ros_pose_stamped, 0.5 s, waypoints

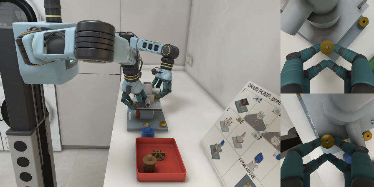R 390 -69 104, 10 24 -97, 93 -38 0, 18, tips 18 -17 129, 19 18 131, -19 5 126, -19 -4 126. L 516 67 104, -20 -16 -97, -63 78 0, 18, tips 19 16 130, 19 -18 131, -19 -5 126, -19 4 126. Base. Camera 377 -920 463, 4 94 -34, 100 -3 4
right_pose: {position: {x: 0.3903, y: -0.0691, z: 0.1036}, orientation: {x: -0.822, y: -0.554, z: -0.107, w: 0.073}}
right_gripper: {position: 0.0181}
right_thumb: {thumb_x: 0.0177, thumb_y: -0.0165, thumb_z: 0.1295}
right_index: {index_x: 0.0186, index_y: 0.0178, index_z: 0.1307}
right_middle: {middle_x: -0.0186, middle_y: 0.0047, middle_z: 0.1259}
right_ring: {ring_x: -0.0186, ring_y: -0.0042, ring_z: 0.1255}
left_pose: {position: {x: 0.5163, y: 0.0671, z: 0.1037}, orientation: {x: 0.330, y: -0.935, z: 0.042, w: 0.122}}
left_gripper: {position: 0.0183}
left_thumb: {thumb_x: 0.0188, thumb_y: 0.0163, thumb_z: 0.1297}
left_index: {index_x: 0.0186, index_y: -0.0182, index_z: 0.1309}
left_middle: {middle_x: -0.0186, middle_y: -0.0047, middle_z: 0.1259}
left_ring: {ring_x: -0.0186, ring_y: 0.0044, ring_z: 0.1258}
base: {forward: 0.0000, left: 0.0000, turn_left: 0.000}

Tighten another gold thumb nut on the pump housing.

right_pose: {position: {x: 0.3832, y: -0.0653, z: 0.1043}, orientation: {x: -0.926, y: -0.354, z: -0.122, w: 0.050}}
right_gripper: {position: 0.0037}
right_thumb: {thumb_x: 0.0189, thumb_y: 0.0174, thumb_z: 0.1075}
right_index: {index_x: 0.0186, index_y: -0.0319, index_z: 0.0883}
right_middle: {middle_x: -0.0186, middle_y: -0.0297, middle_z: 0.0945}
right_ring: {ring_x: -0.0186, ring_y: 0.0298, ring_z: 0.0946}
left_pose: {position: {x: 0.5213, y: 0.0590, z: 0.1031}, orientation: {x: 0.115, y: -0.985, z: 0.014, w: 0.129}}
left_gripper: {position: 0.0034}
left_thumb: {thumb_x: 0.0184, thumb_y: -0.0161, thumb_z: 0.1102}
left_index: {index_x: 0.0186, index_y: 0.0293, index_z: 0.0944}
left_middle: {middle_x: -0.0186, middle_y: 0.0273, middle_z: 0.0995}
left_ring: {ring_x: -0.0186, ring_y: -0.0276, ring_z: 0.0994}
